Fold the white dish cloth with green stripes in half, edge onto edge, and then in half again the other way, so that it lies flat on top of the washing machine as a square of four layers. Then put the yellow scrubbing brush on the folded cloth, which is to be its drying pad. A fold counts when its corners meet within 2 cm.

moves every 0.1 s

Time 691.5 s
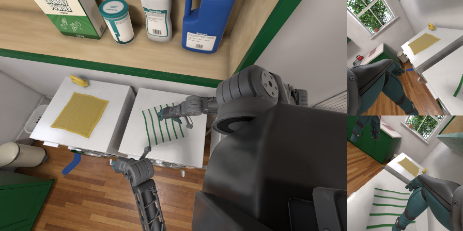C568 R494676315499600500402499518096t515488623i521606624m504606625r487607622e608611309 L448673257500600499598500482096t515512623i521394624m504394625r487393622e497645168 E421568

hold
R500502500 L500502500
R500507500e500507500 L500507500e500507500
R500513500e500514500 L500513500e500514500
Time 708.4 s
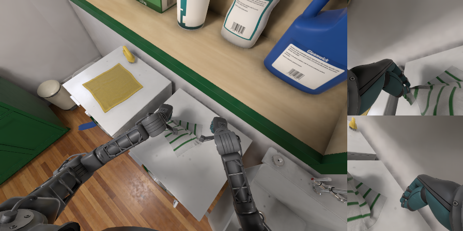C566 R550666304502600507524492597000t514543624i522551625m504550625r488551622e572647194 L492665318502600508476508403000t515462625i522449626m503452624r488453622e405638250 E514566

R490519461512500497500i500499500 L490520461512500497500e472501462
R490520461513500497500 L490521461513500497500e474498460
R490522461513500497500 L491523462513500497500e476496460
R490524462512500496500t501502499 L491525462512500497500e479495462
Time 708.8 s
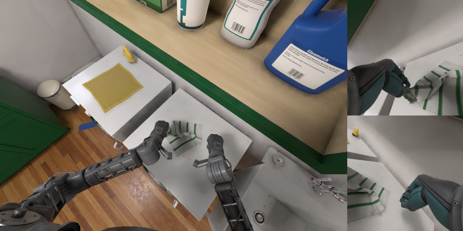C566 R546674288506597526524474593000t514543624i522551626m504550625r488551622e573643169 L488674303506596526477527406000t515462625i522449626m503451624r488453622e394638233 E514566

R490526464512500496500 L490527463512500497500e483494464
R491527465513500497500 L490528464512500497500e486494466
R492529465513499497500t501503499 L491529466513500497500e491495470
R492531466512499496500e481482467 L492530467513500497500e495496474
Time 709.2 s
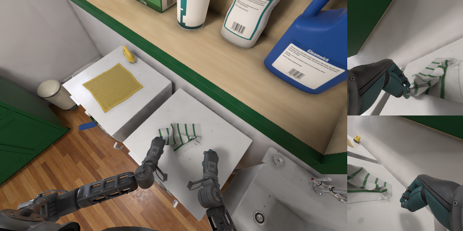C566 R543685274510590543522456587000t514542624i522551626m504550625r488551622e566635148 L484685288510590543479544413000t515461625i522449626m503451624r488453622e388635219 E514566

R491531469512500496500e490487479 L492530469512500497500e499498479
R492529472512500497500 L493529471512500497500e502500484
R493524477510500498500 L494525477510500497500
R496518483508500498500 L496519483507500498500
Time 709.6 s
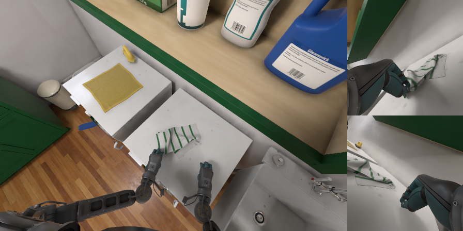C566 R540696263513582555520443580000t514542624i522551626m504550625r488551622e566631143 L482696277514582556480558421000t515461624i522449626m503451625r488453622e389635212 E514566

R498510492505500499500 L498511491504500499500
R499503497 L499504497
hold
hold
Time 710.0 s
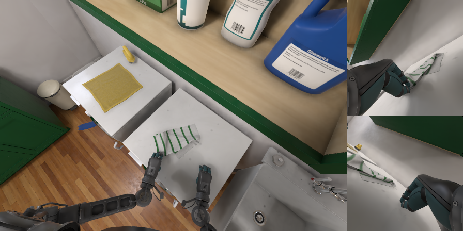C566 R539699259514579560519438576000t514542624i522551626m504550625r488551622e569631144 L481699274515578560481562424000t515461624i522449625m503451625r488453622e390635211 E514566

Lt502482493
hold
hold
hold
R500497505497501501500t501501499i500501500m500502500r500502500 L501491505497500501500
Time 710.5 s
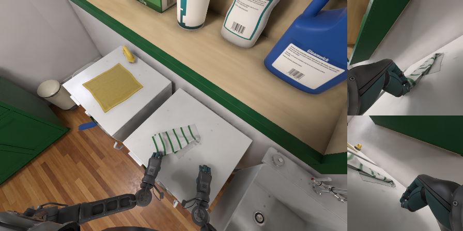C566 R539699260514579560519439577000t514542624i522551626m504550625r488551622e569631144 L481699274515579560481562424000t515459624i521451625m503450625r488453622e390635211 E514566

R501493509494501501500t500490501i501511502m500509501r499511501 L502481511493501502500
R501489514491501502500t500478501i502521501m499520501r500517500 L502472518490501503500
R501487518489502503500t500476500i500521500m500523500r500519500 L504468522488502504500
R502486522488502503500i499516499r501512499e477506506 L506466524486502504500e494498517
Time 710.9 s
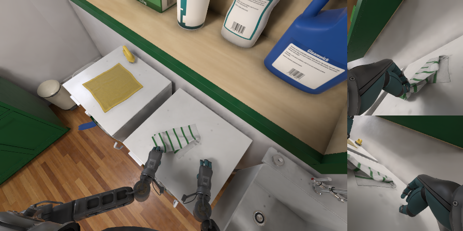C566 R539696265513586549523449583027t514525625i523568627m503567626r487566622e560631142 L482689280512587548478550416000t515459624i521451625m503450625r488453622e386633213 E514566

R502487525487502503500i498508499r500510499e496513517 L506466526486502504500e498500523
R503489528486501504500i499503499e510518528 L507468528486501504500e504503527
R502491530485500505500e512521536 L507471529486500504500e510506530
R502493532484500505500r500501500e510522543 L507473531486500504500e515508534
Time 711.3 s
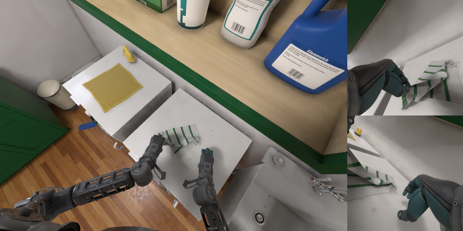C566 R540692274510594534526465590043t514517624i521576626m504575625r487576621e561638153 L484678289508594532474533409000t515459624i521451625m503450625r488453622e388635224 E514566

R501495535484500505500t501501501i500499500 L507475533486500504500
R501498536484499505500e507519554 L508477534485500504500
R501500535485499505500e514515557 L508480533486500504500
R501502529488500504500e513510550 L508484529488501503500
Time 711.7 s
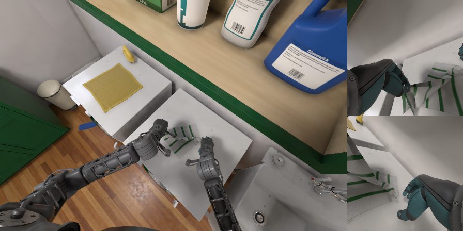C566 R540690289502600509527491596042t515518625i521575626m504575625r487576621e564646175 L487667304502600509473509404000t515459624i521451625m503450625r488453622e397638240 E514566

R502503522491500503500e510505539 L506489522491501502500
R500503511495500502500e506502522 L502495511494500501500
Re503500508
hold
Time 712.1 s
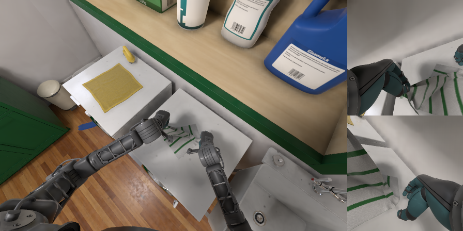C566 R540691295500600500527500596042t515518625i521575626m504575625r487576621e567648186 L488664310500600500472500404000t515459624i522451625m503450625r488453622e402638247 E514566

R500500499500500500500
R500500501 L500500500
hold
hold
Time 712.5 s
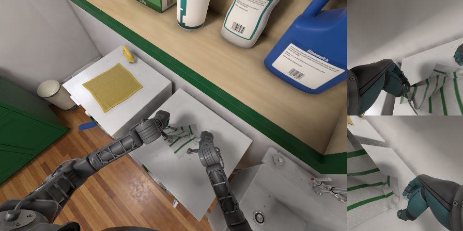C566 R540691295500600500527500596042t515518625i521575626m504575625r487576621e567648186 L488664310500600500473500404000t515459624i522451625m503450625r488453622e402638247 E514566

hold
hold
hold
hold
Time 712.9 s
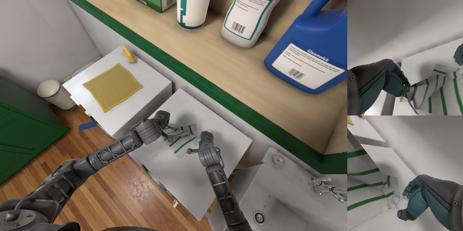C566 R540691295500600500527500596042t515518625i521575626m504575625r487576621e567648186 L488664309500600500473500404000t515459624i522451625m503450625r488453622e402638247 E514566

hold
hold
hold
hold
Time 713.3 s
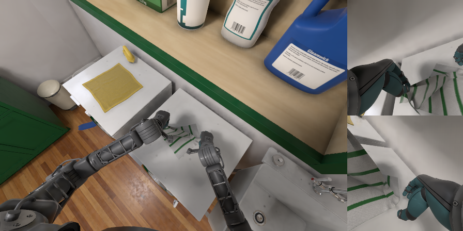C566 R540691295500600500527500596042t515518625i521575626m504575625r487576621e567648186 L488664309500600500473500404000t515459624i522451625m503450625r488453622e402638247 E514566

hold
hold
hold
hold
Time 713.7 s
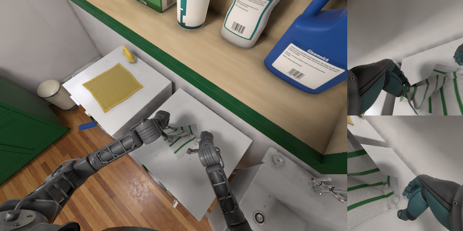C566 R540691295500600500527500596042t515518625i521575626m504575625r487576621e567648186 L488664309500600500473500404000t515459624i522451625m503450625r488453622e402638247 E514566

R500500500500501500500
R498500500500504500500e501500504 L500498500
R495501501500509500500e502500508 L499496499
R494502501500513500500e500501511 L499495499
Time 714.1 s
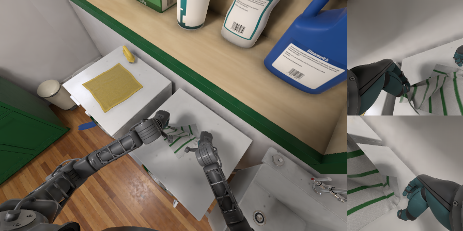C566 R539691295500600500536500593042t515518625i521575626m504575625r487576621e567648187 L488663309500600500473500404000t515459624i522451625m503450625r488453622e402638247 E514566

R492502502500515500500e496501513 L498494498
R492502502500516500500e494501514 L499494498
R492502502500516500500e494501515 L499494498
R493502501500515499500e495501516 L499494498
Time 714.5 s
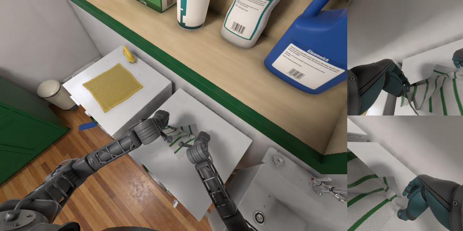C566 R536692296500600500556500583042t515518625i521575626m504575625r487576621e565648193 L488661308500600500473500404000t515459624i522451625m503450625r488453622e402638247 E514566

R493502501500515499500e495500516 L499494498
R493502502500512500500e495500514 L499495499
R495501502500509500500e496500511 L499496499
R498500500499505500500e498500506
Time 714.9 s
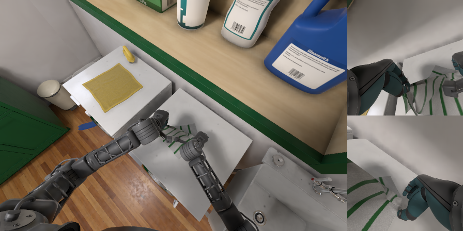C566 R534693296500600500569500572042t515518625i521575626m504575625r487576621e563648198 L487659308500600500473500404000t515459624i522451625m503450625r488453622e401638247 E514566

hold
R500500500500500500500
hold
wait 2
R496504505500498500500t500498500i500502500m500502500r500502500e505498508 L502506501
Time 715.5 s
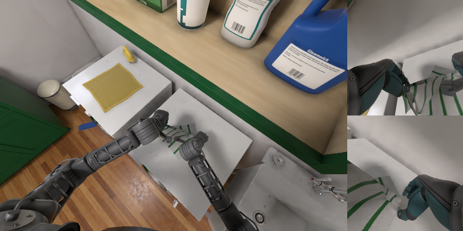C566 R533693296500600500569500572042t515518625i521575626m504575625r487576621e563648199 L487659308500600500473500404000t515459624i522451625m503450625r488453622e401637247 E514566

R493507510500496500500t500495500i500505500m500505500r500505500e510497515 L504511502
R494511510500496500500e507498513 L505514503
R497515506500497501500e502499506 L504513502
R498515501e500500501 L502510501
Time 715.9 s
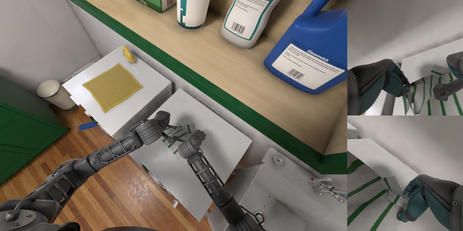C566 R531698300500600500566500575051t515514625i521579626m504580625r487581621e565647204 L489664309500600500472500404000t515459624i522451625m503450625r488453622e402638246 E514566

R499511500 L501507501
R500506500
hold
R500500500
